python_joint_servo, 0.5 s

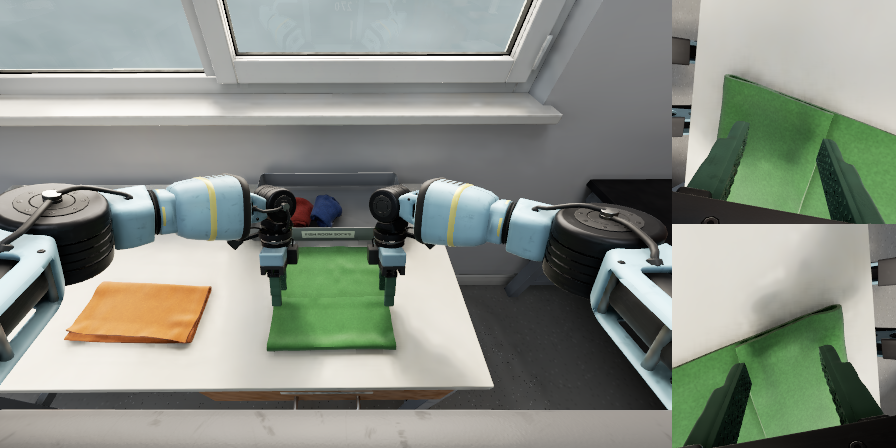R joints 94 18 -101 68 105 -90 -42, 448 -114 823, -50 -1 -86, -86 -2 50, 54. L joints 99 18 -110 69 -68 85 -43, 448 129 823, -50 1 -86, 86 1 -50, 54. Torso joints 464. Base. Head 0 48. Camera 156 0 1380, 67 0 -74, 0 -100 0
right.servo_j([1.635, 0.309, -1.756, 1.184, 1.832, -1.571, -0.735])
right.gripper.move(0.054)
left.servo_j([1.727, 0.319, -1.925, 1.204, -1.179, 1.483, -0.751])
left.gripper.move(0.054)
torso.move(0.464)
base.move(0.000, 0.000, 0.000)
head.move(0.001, 0.837)

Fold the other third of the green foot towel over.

right.servo_j([1.723, 0.338, -1.783, 1.272, 1.652, -1.379, -0.665])
right.gripper.move(0.041)
left.servo_j([1.815, 0.348, -1.940, 1.296, -1.376, 1.291, -0.657])
left.gripper.move(0.041)
head.move(0.000, 0.836)
